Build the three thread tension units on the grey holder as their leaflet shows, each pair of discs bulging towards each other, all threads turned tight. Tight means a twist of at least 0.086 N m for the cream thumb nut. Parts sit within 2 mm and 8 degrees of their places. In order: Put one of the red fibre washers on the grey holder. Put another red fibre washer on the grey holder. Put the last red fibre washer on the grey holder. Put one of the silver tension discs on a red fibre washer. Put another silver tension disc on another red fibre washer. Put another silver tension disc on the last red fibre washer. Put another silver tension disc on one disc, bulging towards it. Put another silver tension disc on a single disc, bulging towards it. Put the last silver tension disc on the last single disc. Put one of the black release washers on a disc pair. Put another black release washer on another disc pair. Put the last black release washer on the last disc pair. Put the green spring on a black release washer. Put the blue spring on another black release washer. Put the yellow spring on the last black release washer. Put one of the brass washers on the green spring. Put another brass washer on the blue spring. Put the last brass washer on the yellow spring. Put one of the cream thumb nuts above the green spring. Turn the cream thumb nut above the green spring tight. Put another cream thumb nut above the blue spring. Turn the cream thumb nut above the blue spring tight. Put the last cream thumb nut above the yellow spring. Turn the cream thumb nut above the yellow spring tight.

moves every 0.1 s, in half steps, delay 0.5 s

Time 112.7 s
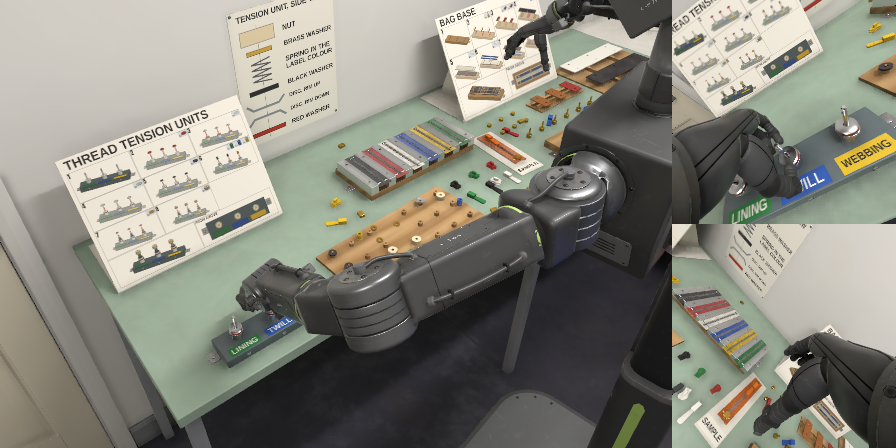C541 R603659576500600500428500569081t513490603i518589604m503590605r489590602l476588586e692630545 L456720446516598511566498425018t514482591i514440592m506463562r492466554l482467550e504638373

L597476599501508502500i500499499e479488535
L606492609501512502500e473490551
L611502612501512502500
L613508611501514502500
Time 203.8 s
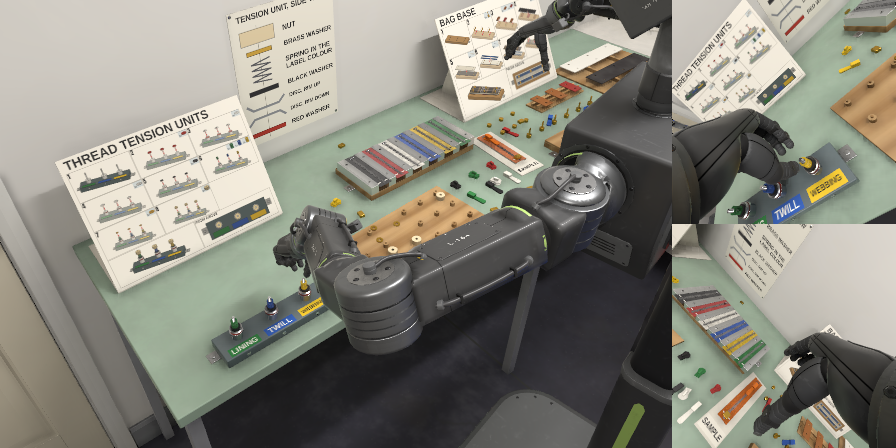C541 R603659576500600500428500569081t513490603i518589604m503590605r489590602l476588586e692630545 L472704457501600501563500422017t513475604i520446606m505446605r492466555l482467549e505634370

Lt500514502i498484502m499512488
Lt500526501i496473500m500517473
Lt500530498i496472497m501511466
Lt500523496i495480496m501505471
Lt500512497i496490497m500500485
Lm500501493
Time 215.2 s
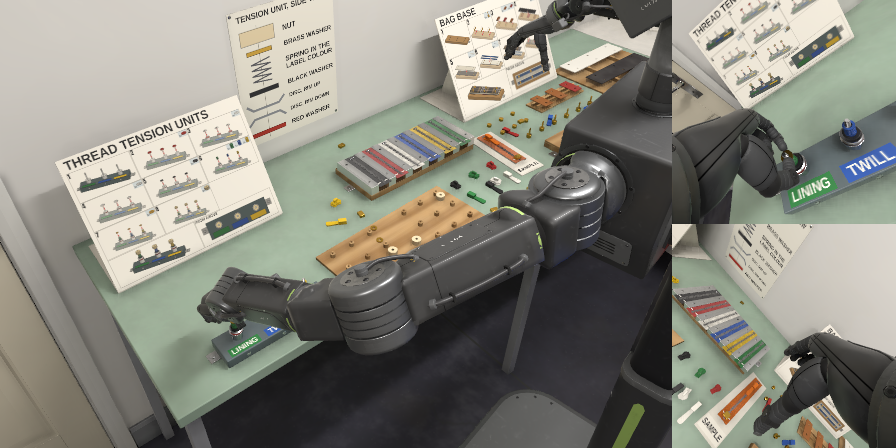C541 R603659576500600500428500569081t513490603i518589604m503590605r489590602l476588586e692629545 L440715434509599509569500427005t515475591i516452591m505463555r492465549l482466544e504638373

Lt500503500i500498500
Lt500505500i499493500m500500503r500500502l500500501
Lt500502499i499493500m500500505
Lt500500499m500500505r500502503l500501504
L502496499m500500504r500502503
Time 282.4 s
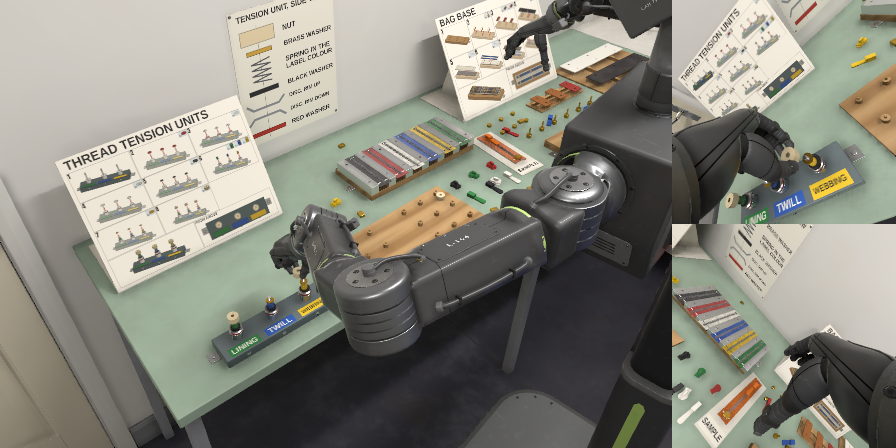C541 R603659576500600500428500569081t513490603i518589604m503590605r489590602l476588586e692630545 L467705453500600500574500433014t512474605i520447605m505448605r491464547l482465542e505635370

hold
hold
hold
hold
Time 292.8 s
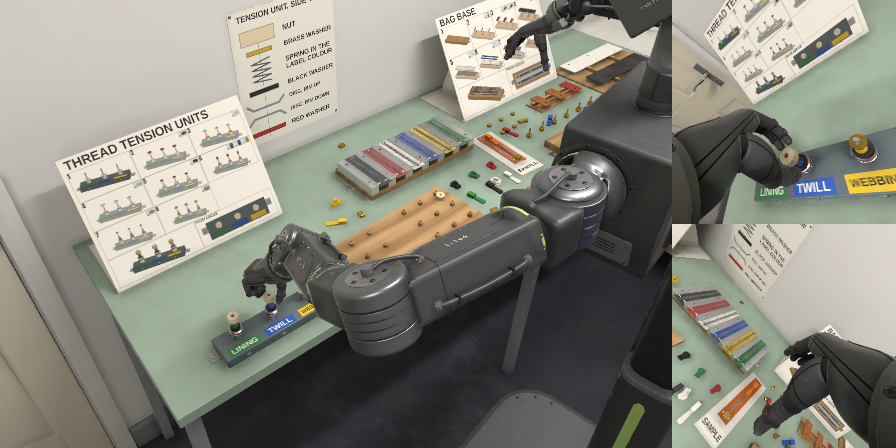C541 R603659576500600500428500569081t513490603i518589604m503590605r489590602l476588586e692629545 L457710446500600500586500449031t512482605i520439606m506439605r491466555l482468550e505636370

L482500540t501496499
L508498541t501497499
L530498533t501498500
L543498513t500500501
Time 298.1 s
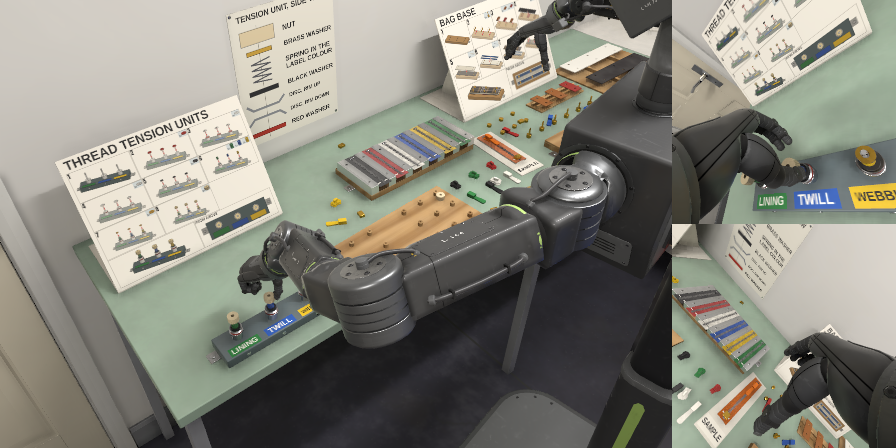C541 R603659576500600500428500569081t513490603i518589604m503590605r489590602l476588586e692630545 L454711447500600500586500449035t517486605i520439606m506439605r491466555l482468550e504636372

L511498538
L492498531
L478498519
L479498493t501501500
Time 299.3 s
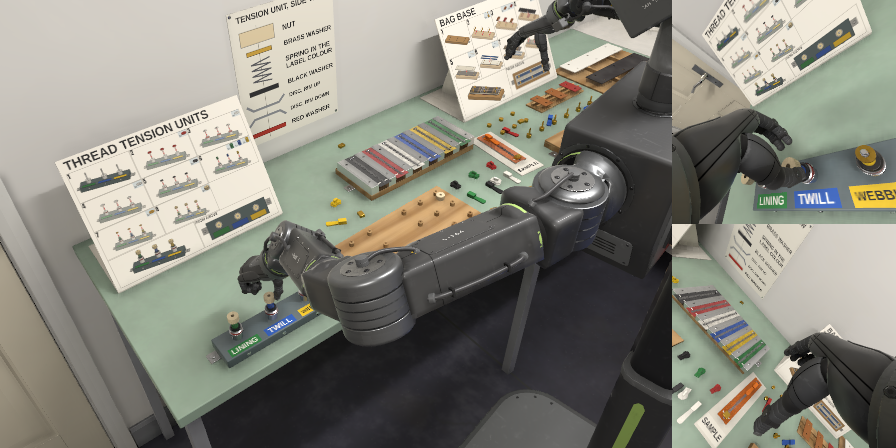C541 R603659576500600500428500569081t513490603i518589604m503590605r489590602l476588586e692630545 L454711447500600500586500449035t516486605i520439606m506439605r491466555l482468550e504635372

L513498538t502502500
L492500531
L478500519
L480498495
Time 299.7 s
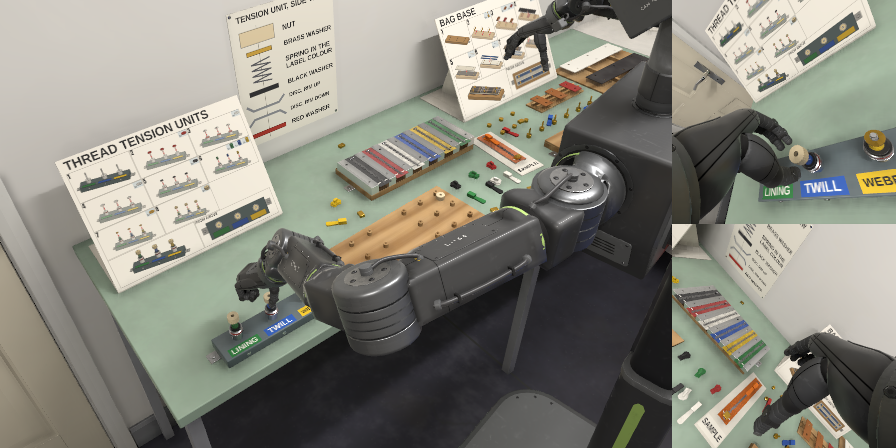C541 R602659576500600500428500569081t513490603i518589604m503590605r489590602l476588586e692630545 L455711444500600500586500449029t511480605i520439606m506439605r491466555l482468550e505635370

L487498475
L482498466
L477498463t497497499
L491500469t495496499
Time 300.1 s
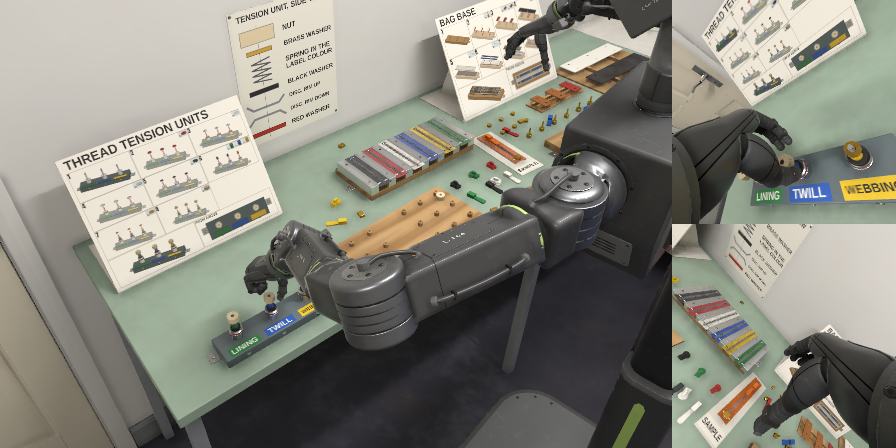C541 R603659576500600500428500569081t513490603i518589604m503590605r489590602l476588586e692630545 L456711449500600500586500449030t513482605i520439606m506439605r491466555l482468550e503636374

L515500479t495494499
L532500497t497494499
L535498515t500499500
L525498530t501501500
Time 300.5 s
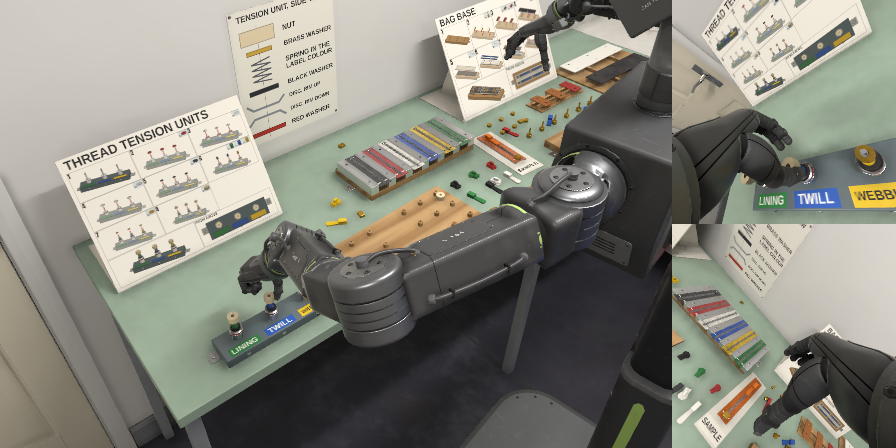C541 R603659576500600500428500569081t513490603i518589604m503590605r489590602l476588586e692630545 L454711447500600500586500449034t516486605i520439606m506439605r491466555l482468550e504635372

L513498538
L492500531t501501500e482494532
L478500519
L479498493
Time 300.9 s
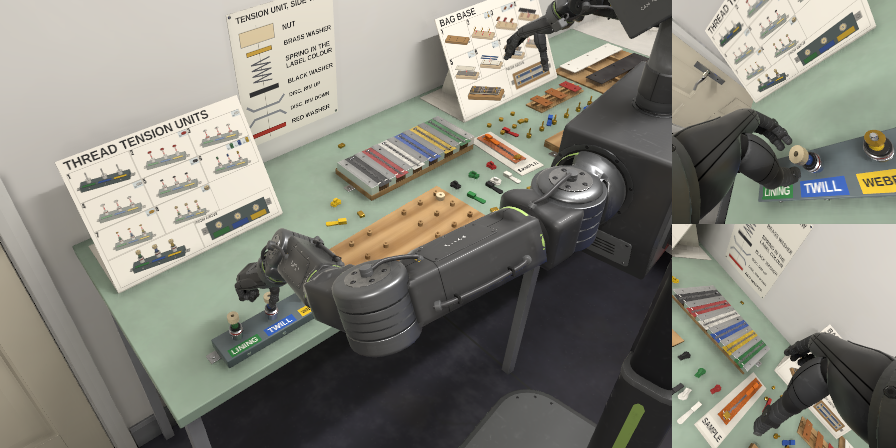C541 R602659576500600500428500569081t513490603i518589604m503590605r489590602l476588586e692630545 L455711444500600500586500449029t511480604i520439606m506439605r491466555l482468550e505636370

L485498475
L481498464t499498500
L477498463t497497500
L493500469t495496500
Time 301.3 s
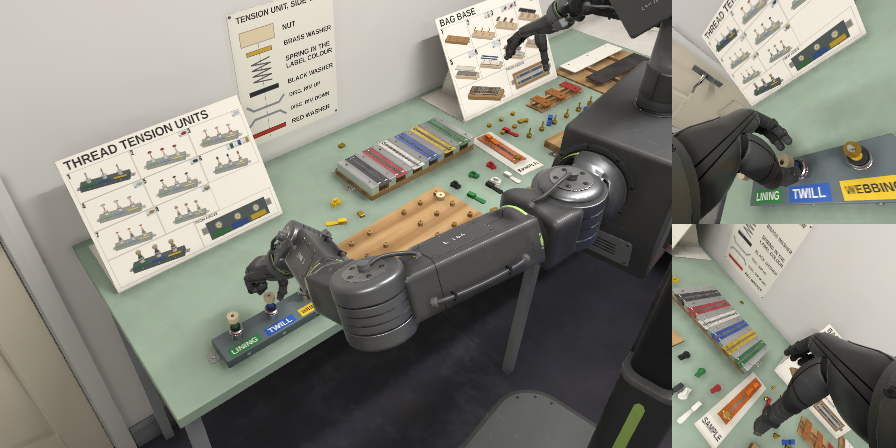C541 R603659576500600500428500569081t513490603i518589604m503590605r489590602l476588586e692629545 L456711449500600500586500449030t512482604i520439606m506439605r491466555l482468550e503635374

L514500477t493494499
L527500494t496494499
L527498507t500499500
L520498513t502501500
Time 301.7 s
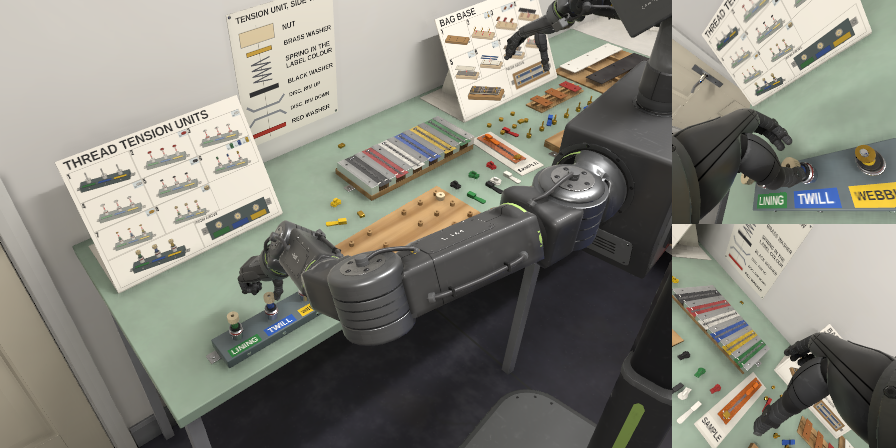C541 R603659576500600500428500569081t513490603i518589604m503590605r489590602l476588586e693629545 L454711447500600500586500449034t517486605i520439606m506439605r491466555l482468550e504635373

L511498509
hold
hold
hold
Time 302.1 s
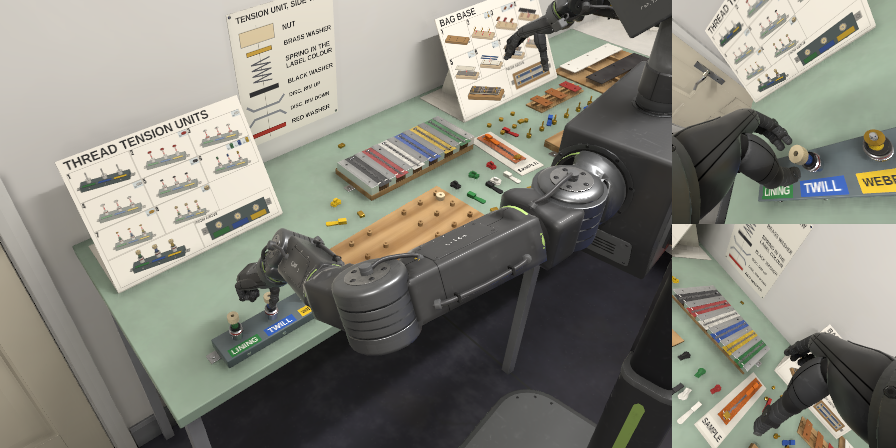C541 R602659576500600500428500569081t513490603i518589604m503590605r489590602l476588586e692629545 L455711444500600500586500449029t510480604i520439606m506439605r491466555l482468550e505635370

hold
Lt500498500i500504499m500502500
L502500499t500496500i500506499m500505500
Lt500496500i500506500
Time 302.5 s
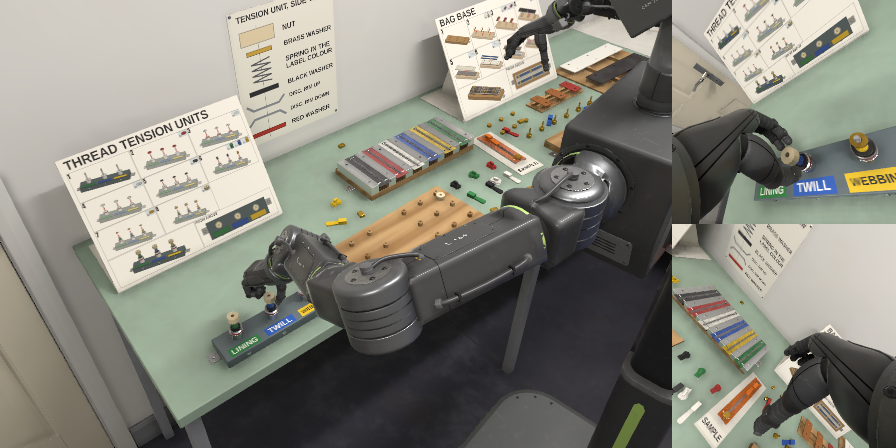C541 R603659576500600500428500569081t513490603i518589604m503590605r489590602l476588586e692629545 L456711445500600500586500449030t513482604i520439606m506439605r491466555l482468550e505635371

Lt500496500m500505500
Lt500497500i500504500m500505500
Lt500497500i500505500m500505500
Lt500497500i500505500m500505500
Lt500496500i499500500m499500500
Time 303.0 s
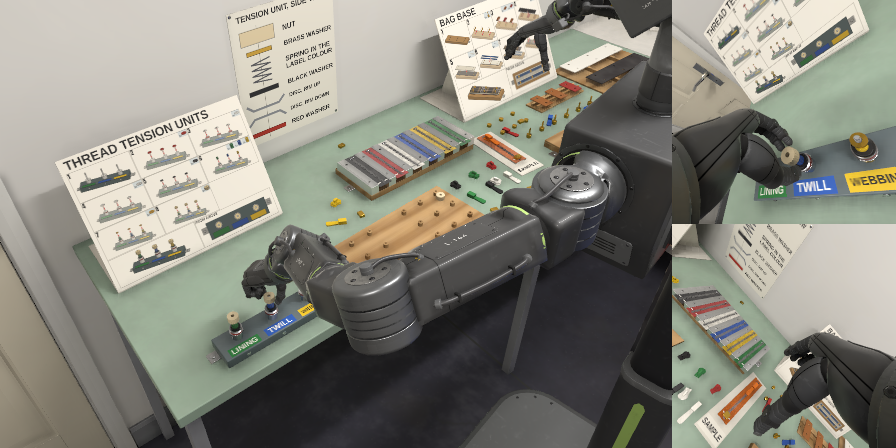C541 R603659576500600500428500569081t513490603i518589604m503590605r489590602l476588586e692629545 L456711445500600500586500449024t513479604i520444605m506442605r491466555l482468550e505635371

Lt500495499i499503499m499503499
Lt501488496i498506497m499506497r500500498l500499498
L501500498500502500500t502483494i498510497m500509496l501500498
L501500498500516500500m500509496r500500497l501500498
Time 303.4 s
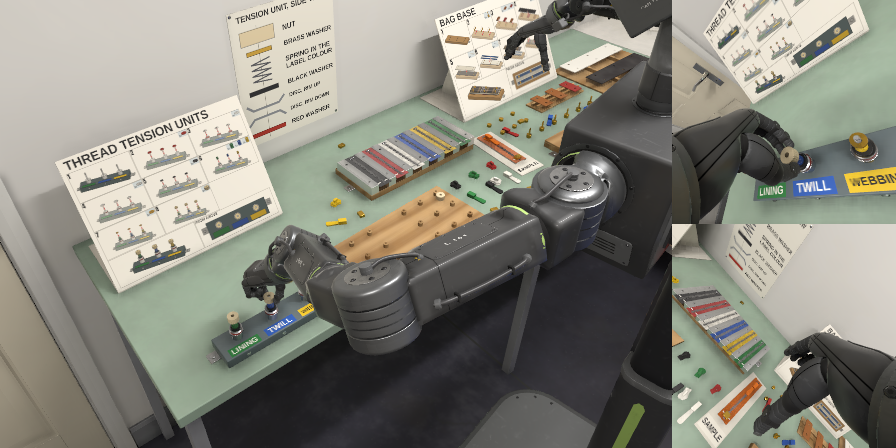C541 R603659576500600500428500569081t513490603i518589604m503590605r489590602l476588586e693629545 L456711445500600500586500449017t513476604i521448606m506447605r491466555l482468550e505635371

L501498498500530500500t501484495i499510497m500510496l501500498
L501498498500544500500r500500498
L501498498500550500500t500484495r500500498l500500498
L502498499500552500500m499509497r500500498l500500498
L502498499500552500500
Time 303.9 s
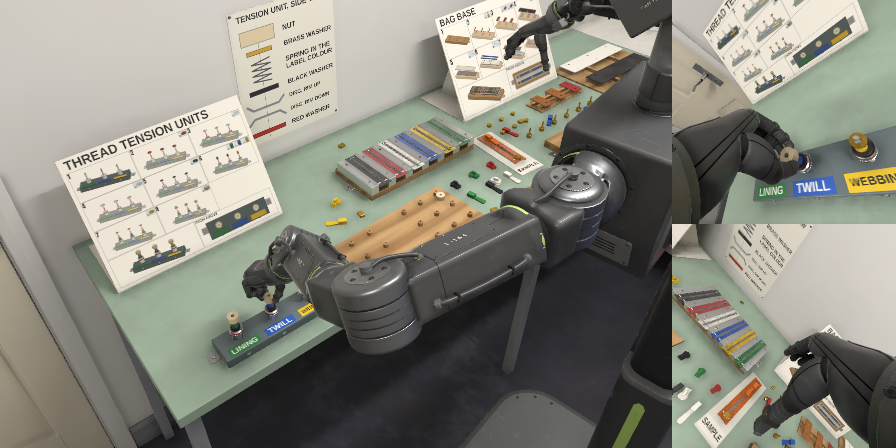C541 R603659576500600500428500569081t513490603i518589604m503590605r489590602l476588586e693629545 L457711445500600500585500448013t513474604i519449605m505448605r491466553l483467548e505635371

L501498498500552500500t498484494r500500498l500499498
L501500498502552501500
L501500498502552501500
L501498498502552501500m500508496r500499498l500499499
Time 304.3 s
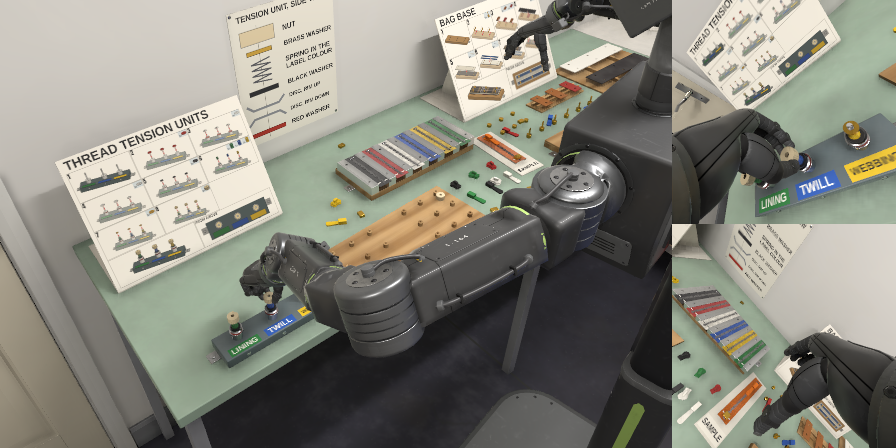C541 R603659576500600500428500569081t513490603i518589604m503590605r489590602l476588586e693629545 L456711445500600499570499429013t514474604i520449606m505448605r492466551l482467545e505635369

L501498498500554500500
L502498499500554500500
L502498499500554500500t496485495i498511496r500499499l500499500e486506525
L502498499500554500500
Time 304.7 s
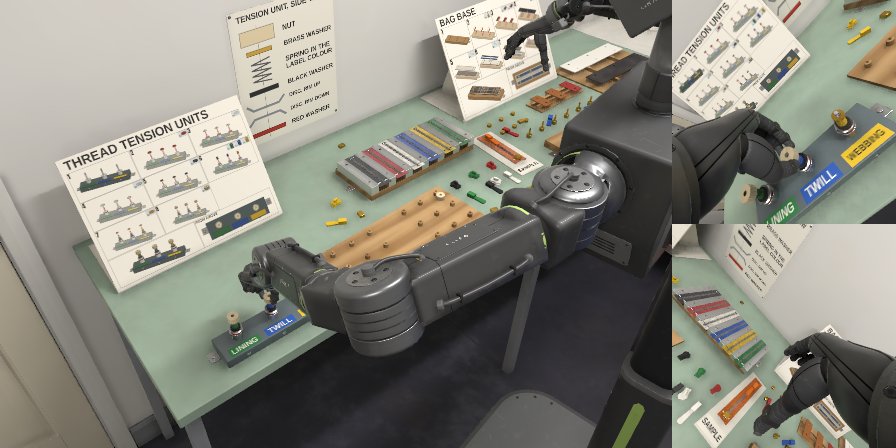C541 R603659576500600500428500569081t513490603i518589604m503590605r489590602l476588586e693629545 L456711445500600499549500413013t515474604i520449606m504449605r492466549l482466544e505635370

L502498499500552500500
L504498499502552499500t497486495i498510496m501506497
L504498499502552499500t497484494i498511496m501507497r500499500
L504498499502554499500m500506497
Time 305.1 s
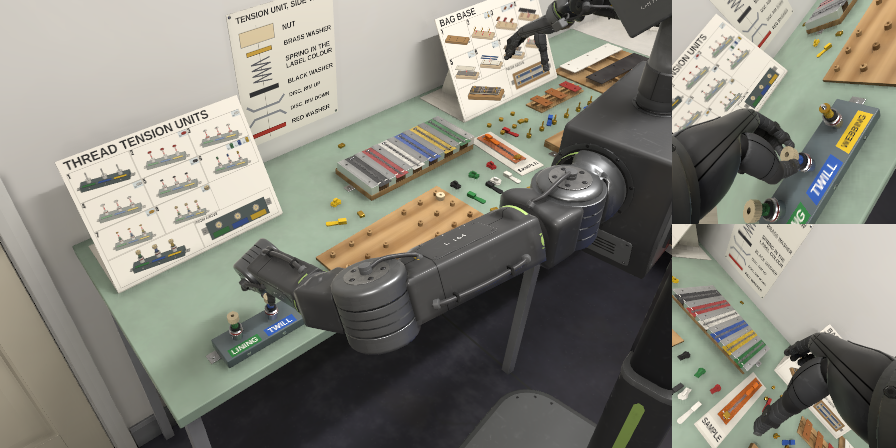C541 R603659576500600500428500569081t513490603i518589604m503590605r489590602l476588586e693629545 L456711445500600499523499403013t515474604i520448606m504449605r492465547l482465543e504636372

L504498499500554500500
L504498499500552500500e484506544
L504498499500542500500
L504498499500532500500
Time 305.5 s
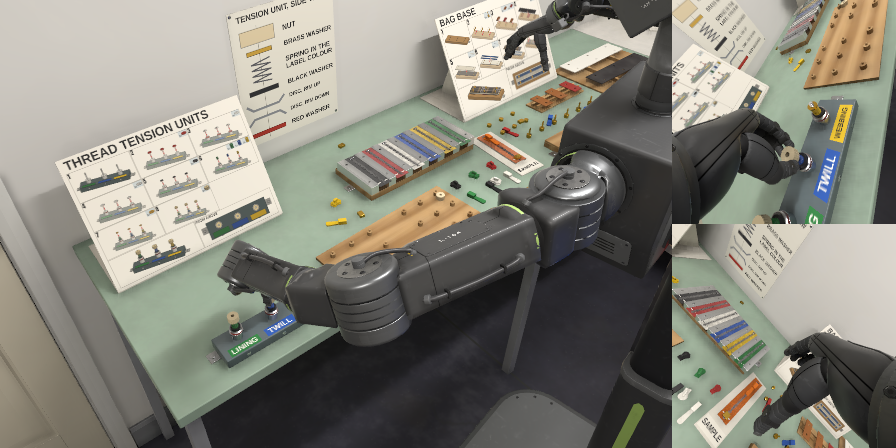C541 R602659576500600500428500569081t513490603i518589604m503590605r489590602l476588586e693629545 L456711445500600500495500400013t514474604i520448605m505449605r492464547l482465543e502637376

L504498499500524500500t496485495i499512496m501506498
L504498499498520501500
L504498499500498500500
Lt494485494
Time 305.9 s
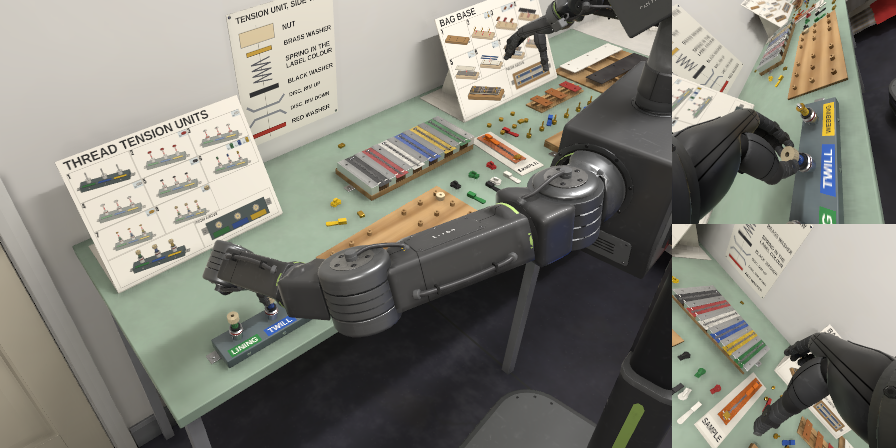C541 R602659576500600500428500569081t513490603i518589604m503590605r489590602l476588586e693629545 L456711445500600500469500405013t514474604i520447606m504450604r492464547l482465543e500639382

L503498497
hold
hold
Lt496487496i498509497m500504498
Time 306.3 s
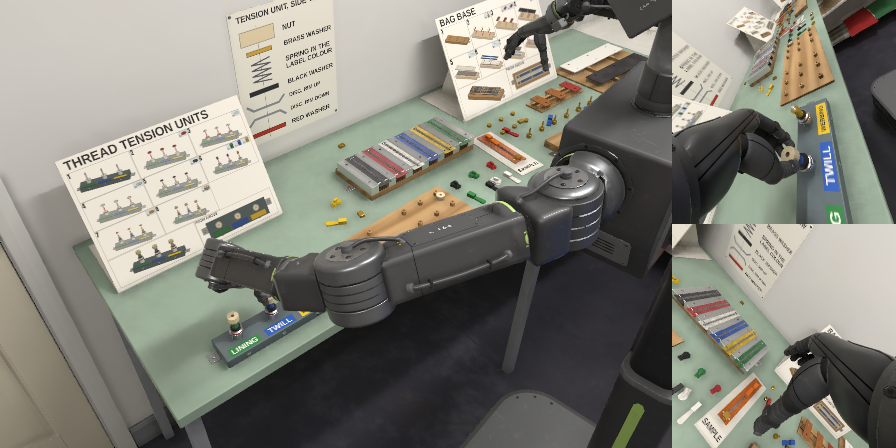C541 R602659576500600500428500569081t513490603i518589604m503590605r489590602l476588586e693629545 L456711446500600500459500409012t514474604i521449605m505451605r492464547l482465543e499639384

Lt498494498i499504499m500502499
Lt500501500i500499500m500499500
Lt500501500i500499500
Lt500502500i500498500m500498500
Lt500502500i500498500m500498500
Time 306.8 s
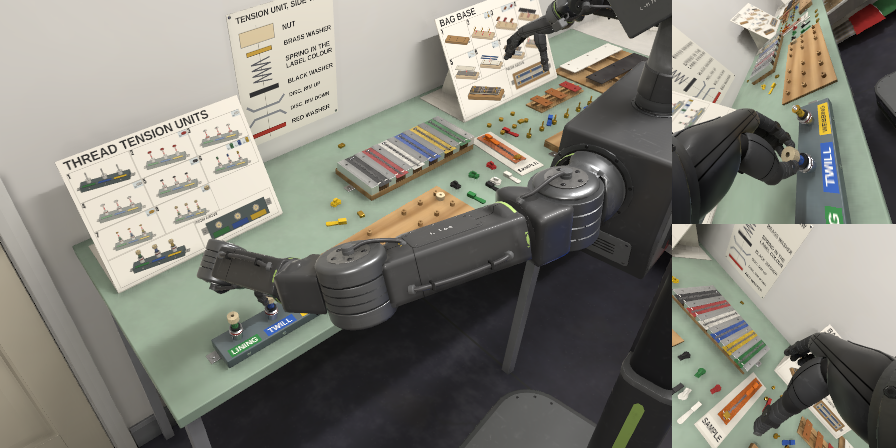C541 R603659576500600500428500569081t513490603i518589604m503590605r489590602l476588586e693629545 L456711445500600501463501407014t514475604i521448606m505450605r492464547l482465543e499639383

Lt500504500i500495500m500495500
Lt499505500i499494500m500491500r500500503l500500502
Lt499503501r500502505l500502504
Lt499502500m500496500r500503504l501502505
Lr500502504l500501503
Lr500501504
Lr500500503l500500501
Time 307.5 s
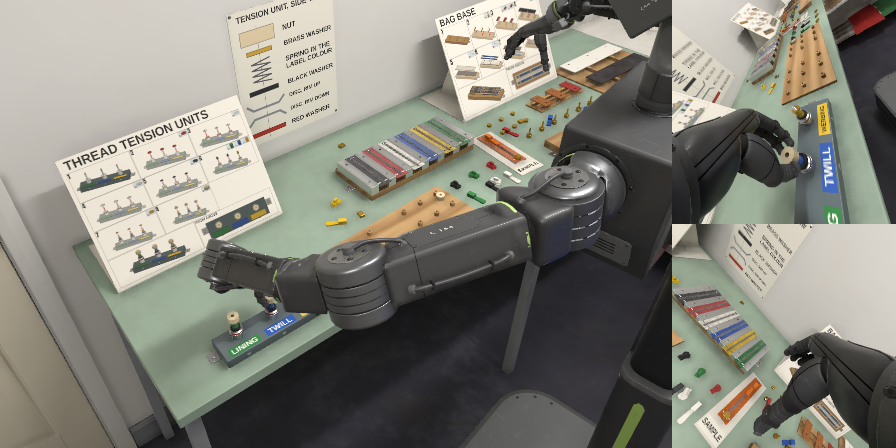C541 R603659576500600500428500569081t513490603i518589604m503590605r489590602l476588586e693629545 L456711445500600500463500407024t513479604i521442606m505444605r492464548l482465543e499639383

Ll500500501
Ll501501502
hold
hold
